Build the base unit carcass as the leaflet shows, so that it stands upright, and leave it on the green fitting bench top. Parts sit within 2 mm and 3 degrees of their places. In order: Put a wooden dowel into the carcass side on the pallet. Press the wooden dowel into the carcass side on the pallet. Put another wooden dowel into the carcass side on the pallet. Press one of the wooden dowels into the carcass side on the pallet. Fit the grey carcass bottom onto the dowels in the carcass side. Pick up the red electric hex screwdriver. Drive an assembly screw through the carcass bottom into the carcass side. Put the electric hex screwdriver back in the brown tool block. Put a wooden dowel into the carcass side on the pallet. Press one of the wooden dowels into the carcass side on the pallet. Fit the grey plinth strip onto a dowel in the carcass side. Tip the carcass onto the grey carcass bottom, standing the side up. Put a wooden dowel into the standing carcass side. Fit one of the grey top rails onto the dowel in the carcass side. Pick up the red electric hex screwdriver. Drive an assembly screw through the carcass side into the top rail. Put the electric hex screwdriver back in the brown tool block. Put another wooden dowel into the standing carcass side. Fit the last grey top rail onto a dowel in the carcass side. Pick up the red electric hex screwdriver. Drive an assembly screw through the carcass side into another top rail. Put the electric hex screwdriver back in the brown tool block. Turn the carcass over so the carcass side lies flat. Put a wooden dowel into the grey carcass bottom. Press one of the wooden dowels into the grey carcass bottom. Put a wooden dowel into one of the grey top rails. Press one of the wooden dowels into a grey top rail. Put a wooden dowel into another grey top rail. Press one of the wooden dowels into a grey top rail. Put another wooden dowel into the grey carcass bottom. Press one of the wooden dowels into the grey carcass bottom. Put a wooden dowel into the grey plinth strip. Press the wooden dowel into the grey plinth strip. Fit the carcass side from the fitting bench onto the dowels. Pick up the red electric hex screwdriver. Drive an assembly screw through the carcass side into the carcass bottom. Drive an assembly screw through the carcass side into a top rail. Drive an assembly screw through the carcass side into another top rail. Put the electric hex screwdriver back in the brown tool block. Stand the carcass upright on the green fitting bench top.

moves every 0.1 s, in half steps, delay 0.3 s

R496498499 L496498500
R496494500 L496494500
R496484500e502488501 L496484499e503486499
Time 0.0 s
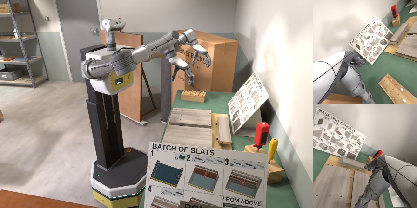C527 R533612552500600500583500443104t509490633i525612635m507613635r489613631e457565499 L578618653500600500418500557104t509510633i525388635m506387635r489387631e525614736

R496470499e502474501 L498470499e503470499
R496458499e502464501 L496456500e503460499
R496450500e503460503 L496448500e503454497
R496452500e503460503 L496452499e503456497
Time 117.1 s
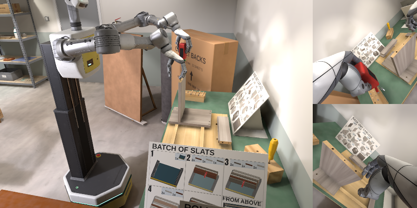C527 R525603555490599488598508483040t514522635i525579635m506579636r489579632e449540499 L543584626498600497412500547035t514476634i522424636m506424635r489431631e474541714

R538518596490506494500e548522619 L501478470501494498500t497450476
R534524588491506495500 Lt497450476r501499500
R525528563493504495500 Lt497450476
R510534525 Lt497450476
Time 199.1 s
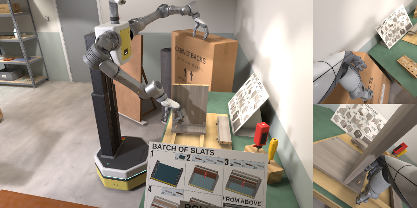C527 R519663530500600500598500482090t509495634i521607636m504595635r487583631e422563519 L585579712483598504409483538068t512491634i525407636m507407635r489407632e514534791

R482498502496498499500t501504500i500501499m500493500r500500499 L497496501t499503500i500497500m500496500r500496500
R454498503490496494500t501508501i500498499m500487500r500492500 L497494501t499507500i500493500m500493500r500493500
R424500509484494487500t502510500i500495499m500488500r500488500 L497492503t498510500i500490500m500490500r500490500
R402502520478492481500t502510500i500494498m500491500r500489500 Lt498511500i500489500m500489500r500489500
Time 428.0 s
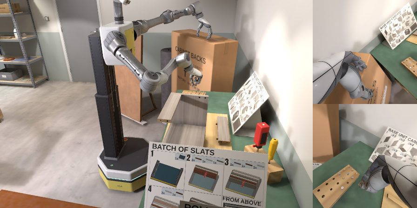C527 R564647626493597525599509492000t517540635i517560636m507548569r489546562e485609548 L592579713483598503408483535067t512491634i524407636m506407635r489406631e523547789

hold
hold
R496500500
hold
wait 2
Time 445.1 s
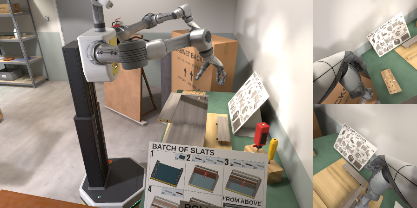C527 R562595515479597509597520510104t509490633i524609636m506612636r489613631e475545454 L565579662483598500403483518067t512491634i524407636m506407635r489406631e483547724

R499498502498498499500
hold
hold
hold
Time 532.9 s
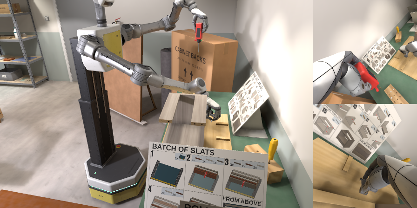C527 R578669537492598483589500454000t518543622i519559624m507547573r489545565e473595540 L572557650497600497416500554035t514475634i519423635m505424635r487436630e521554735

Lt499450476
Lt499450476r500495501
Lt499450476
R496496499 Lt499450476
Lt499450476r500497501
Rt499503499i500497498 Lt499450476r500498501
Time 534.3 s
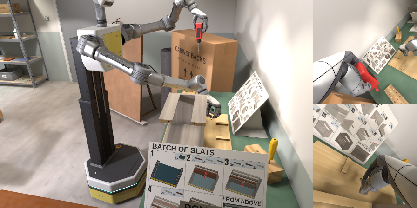C527 R578663538492598483589500454000t518543623i519559623m507547573r489545565e473591537 L572557650497600497416500554035t514475634i519423635m505424635r487436630e521554735

R474412494509490499500t499504498i501496498 Lt499450476r501499501
R462418487511486498500t499505498m500500499 Lt499450476
R453422482514482497500t499505498i501495498r500500499e454456431 Lt500450476r500496501
R448426480517478496500t499506498m500501498r500500498 Lt500450476r500494502
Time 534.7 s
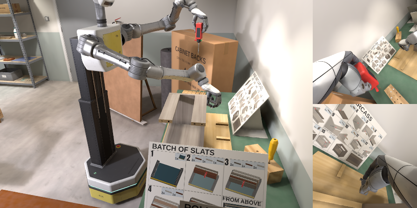C527 R575644538494599486591499458000t518543623i519559623m507547573r489545565e470581526 L572557650497600497416500554035t514475634i519423635m505424635r487436629e521554735

R447428477517478496500t499505498m500501498r500501498 Lt500450476
R453436473514482497500t499506498 Lt500450476r500497501
R464448471511488498500t499505498m500500499r500501499 Lt500450476r500496501
R475460471509492499500t499505498 Lt500450476
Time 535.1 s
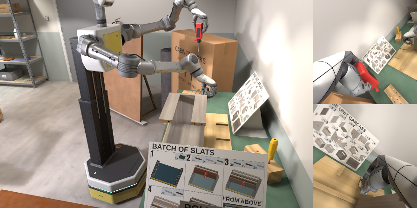C527 R565628534500600496596499472000t518543623i519559624m507548571r489545563e457572510 L572557650497600497416500554035t514475634i520423635m505424635r487436630e521554735

R483472472t499505498i501496498 Lt500450476r500496501
R490482481t499503499i500497499m500500501r500499500 Lt500450476r500497501
Rt499503499m500500502r500499502 Lt500450476
Rt499503498 Lt500450476
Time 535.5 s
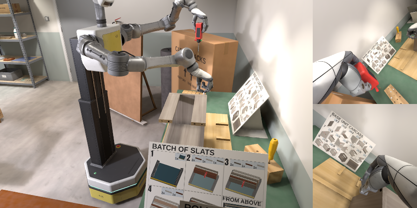C527 R560619528501600501598499479000t518543623i519559624m507548570r489546562e449567503 L572557650497600497416500554035t514475634i519423635m505424635r487436630e521554735

R498498499t499503498m500500502 Lt500450476
Rt499503498r500500501 Lt500450476
Rt499504499 Lt500450476
R495498496503500499500t499504499 Lt500450476
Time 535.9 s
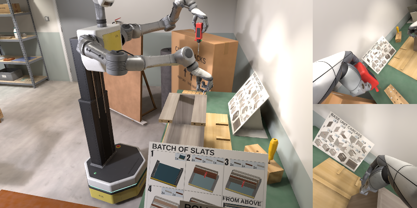C527 R560619527501600502598500479000t518543622i519559624m507548572r489545564e449567503 L572557650497600497416500554035t514475634i519423635m505424635r487436630e521554735

R497498492507502498500t499504499 Lt500450476
R497500490510504497500t499503498 Lt500450476
R497500490510504497500t499503498i501497498 Lt500450476
R497500490510502497500t499503498 Lt500450476
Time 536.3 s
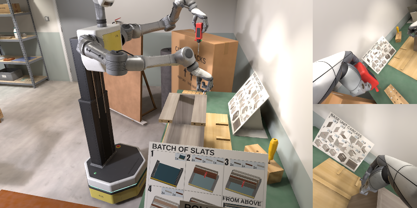C527 R560619527501600504598500478000t518543623i519559624m507548573r489545565e448567503 L572557650497600497416500554035t514475634i519423635m505424635r487436630e521554735

R497500492508502497500t499504499 Lt500450476
R495500492505502498500t499504499e500500500 Lt500450476
R495498492t499503499 Lt500450476
R495496492t499503499 Lt500450476
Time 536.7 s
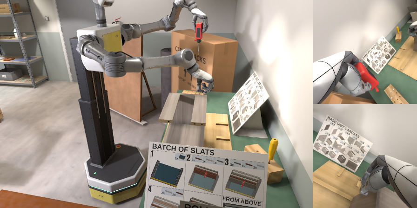C527 R560619525503599511597500476000t518543622i520559624m507548573r489545565e446569502 L572557650497600497416500554035t514475634i519423635m505424635r487436630e521554735

Rt499503499 Lt500450476
R495498496t499503499 Lt500450476
R496498499t499503499 Lt500450476
Rt499503499 Lt500450476
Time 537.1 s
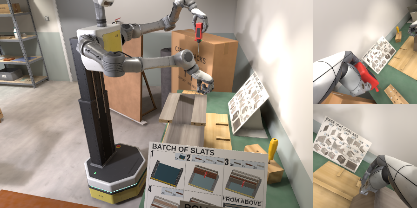C527 R560619523503599512597500476000t518543623i520559624m507548573r489545565e446568501 L572557650497600497416500554035t514475634i519423635m505424635r487436630e521554735

Rt499503499 Lt500450476
Rt499503499 Lt500450476
R496498500500504500500t499503499 Lt500450476
R496498500500510500500t499503499 Lt500450476
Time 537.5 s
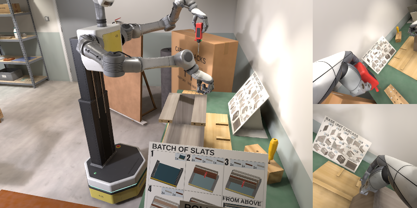C527 R560619523503599512597500475000t518543623i520559624m507548573r489545565e446568501 L572557650497600497416500554035t514475634i519423635m505424635r487436630e521554735

R496498499500508500500t499503499 Lt500450476
R495498496t499503499 Lt500450476
R495498496t499503499 Lt500450476
R496498494t499503499 Lt500450476
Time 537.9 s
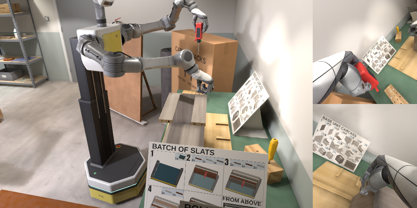C527 R560619523504599512596500471000t518543623i520559624m507548573r489545565e446568501 L572557650497600497416500554035t514475634i519423635m505424635r487436630e521554735

R494498493t499503499 Lt500450476
R494498493t499503499 Lt500450476
R494498493t499503499 Lt500450476
R495498492t499503499 Lt500450476
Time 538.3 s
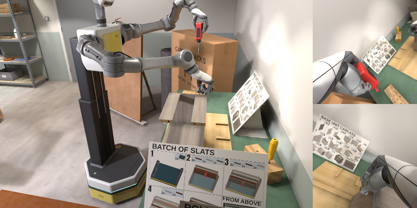C527 R559619522504599512596500471000t518543623i520559624m507548573r489545565e445568501 L572557650497600497416500554035t514475634i519423635m505424635r487436630e521554735

R496498494t499503499 Lt500450476
Rt499503499 Lt500450476
Rt499503498 Lt500450476
Rt499503498 Lt500450476
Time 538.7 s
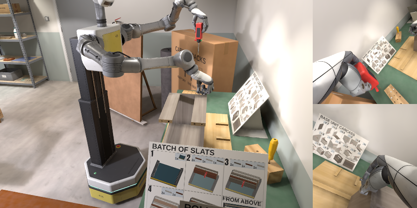C527 R559619520504599512596500471000t518543623i520559624m507548573r489545565e445568500 L572557650497600497416500554035t514475634i519423635m505424635r487436630e521554735

Rt499503498 Lt500450476
Rt499504499 Lt500450476
Rt499504499 Lt500450476
R497498501t499504499 Lt500450476
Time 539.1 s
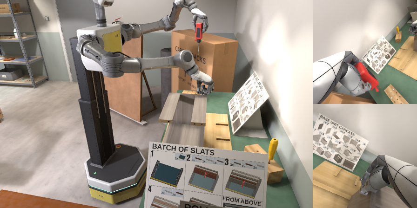C527 R559619520504599512596500471000t518543622i520559623m507548573r489545565e445568500 L572557650497600497416500554035t514475634i519423635m505424635r487436630e521554735

Rt499503499 Lt500450476
Rt499503498i500497499 Lt500450476
Rt499503498 Lt500450476
Rt499503499 Lt500450476
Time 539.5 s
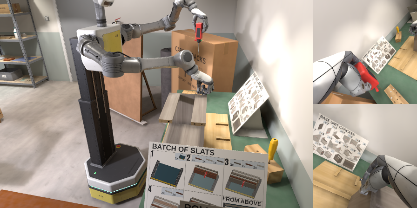C527 R559619520504599512596500471000t518543623i520559623m507548573r489545565e445568500 L572557650497600497416500554035t514475634i519423635m505424635r487436630e521554735

Rt499504499 Lt500450476
Rt499504499 Lt500450476
R496498499t499504499 Lt500450476
R497496497t499503498 Lt500450476
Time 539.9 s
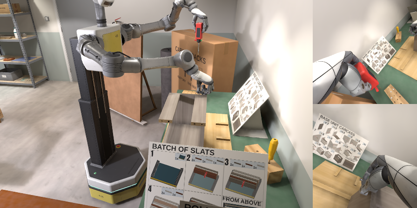C527 R559619520504599512596500471000t518543623i519559624m507548573r489545565e445568500 L572557650497600497416500554035t514475634i519423635m505424635r487436630e521554735

R496496494t499503498 Lt500450476
R494496493t499503498 Lt500450476
R494498493t499504499 Lt500450476
R494498493t499504499 Lt500450476
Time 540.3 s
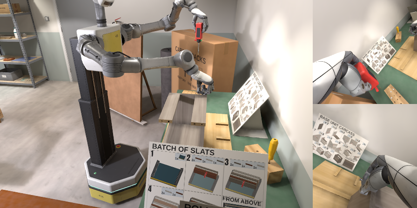C527 R559619520504599512596500471000t518543622i519559624m507548573r489545565e445568500 L572557650497600497416500554035t514475634i519423635m505424635r487436630e521554735

R495498492t499504499 Lt500450476
Rt499503498 Lt500450476
Rt499503498 Lt500450476
Rt499503498 Lt500450476
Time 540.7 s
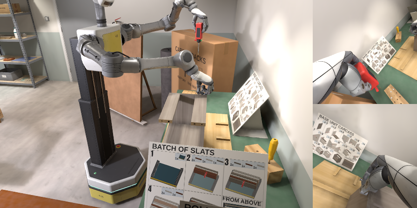C527 R559619518504599512596500471000t518543623i519559624m507548573r489545565e444568500 L572557650497600497416500554035t514475634i519423635m505424635r487436630e521554735

Rt499504499 Lt500450476
Rt499504499 Lt500450476
Rt499502499i500499499 Lt500450476
Rt500500499i500499500 Lt500450476
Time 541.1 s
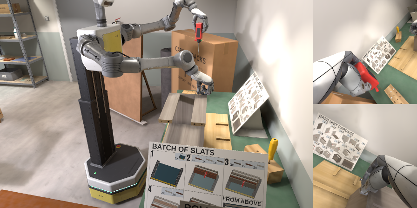C527 R559619518504599512596500471000t518542622i519559624m507548573r489545565e444568500 L572557650497600497416500554035t514475634i519423635m505424635r487436630e521554735

Rt500499500i500501500 Lt500450476
Rt500499500 Lt500450476
R496498499t500499500i500502500 Lt500450476
Rt500498500i500502500 Lt500450476
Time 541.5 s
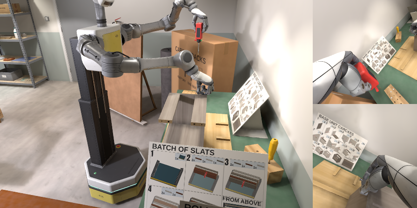C527 R559619518504599512596500471000t518542622i519559624m507548573r489545565e444568500 L572557650497600497416500554035t514475634i519423635m505424635r487436630e521554735

Rt499495500i499505500m500500502r500499502 Lt500450476
Rt499492500i499508500r500499504 Lt500450476
Rt499491500i499509500m500500502r500499505 Lt500450476
Ri499506500m499500502r500499504 Lt500450476
